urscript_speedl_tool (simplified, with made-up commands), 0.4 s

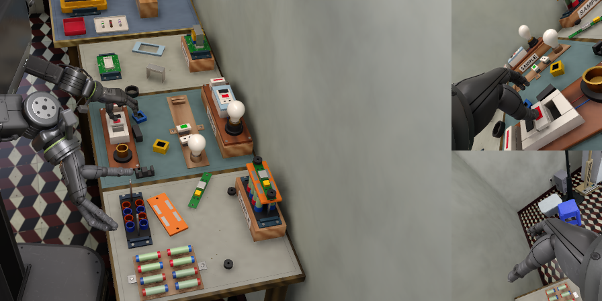R -134 809 670, 92 39 -2, -20 44 -88, 81, tips 13 -10 103, 18 89 104, 3 90 105, -11 90 102, -24 88 86. L -238 1261 1376, 25 97 6, -93 26 -24, 51, tips 10 -11 104, 20 -75 105, 6 -74 106, -9 -34 56, -18 -33 50. Base. Camera 1339, 5 71 70, 100 -6 0

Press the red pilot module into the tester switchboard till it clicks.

right: speedl(in_tool([0.000, 0.000, 0.000, 0.00, 0.00, 0.00]), a=5)
right: rq_move(0)
right: set_thumb([0.000, 0.000, 0.000])
right: set_index([0.000, 0.000, 0.000])
right: set_middle([0.000, 0.000, 0.000])
right: set_ring([0.000, 0.000, 0.000])
right: set_little([0.000, 0.000, 0.000])
left: speedl(in_tool([0.001, 0.003, 0.004, 0.00, 0.00, 0.00]), a=5)
left: rq_move(30)
left: set_thumb([0.006, 0.016, -0.005])
left: set_index([0.000, 0.000, 0.000])
left: set_middle([0.000, 0.000, 0.000])
left: set_ring([0.000, 0.000, 0.000])
left: set_little([0.000, 0.000, 0.000])
set_base([0.000, 0.000, 0.000])
